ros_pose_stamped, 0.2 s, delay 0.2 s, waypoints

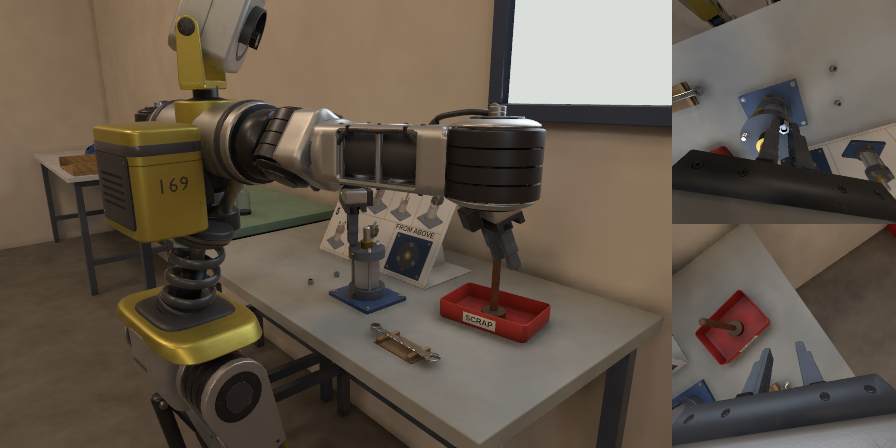R 361 -378 199, 37 -18 -91, -45 -89 0, 32. L 385 12 143, 0 0 -100, 58 81 0, 13. Base. Camera -364 -765 473, 64 72 -26, 74 -67 -2
right_pose: {position: {x: 0.3607, y: -0.3779, z: 0.1989}, orientation: {x: 0.952, y: -0.225, z: 0.204, w: 0.046}}
right_gripper: {position: 0.0325}
left_pose: {position: {x: 0.3847, y: 0.0125, z: 0.1426}, orientation: {x: -0.307, y: -0.952, z: 0.000, w: 0.001}}
left_gripper: {position: 0.0130}
base: {forward: 0.0000, left: 0.0000, turn_left: 0.000}

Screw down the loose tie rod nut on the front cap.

right_pose: {position: {x: 0.3609, y: -0.3774, z: 0.1990}, orientation: {x: 0.952, y: -0.225, z: 0.204, w: 0.046}}
left_pose: {position: {x: 0.3846, y: 0.0125, z: 0.1427}, orientation: {x: -0.179, y: -0.984, z: 0.000, w: 0.001}}
left_gripper: {position: 0.0167}
base: {forward: 0.0003, left: 0.0000, turn_left: -0.001}
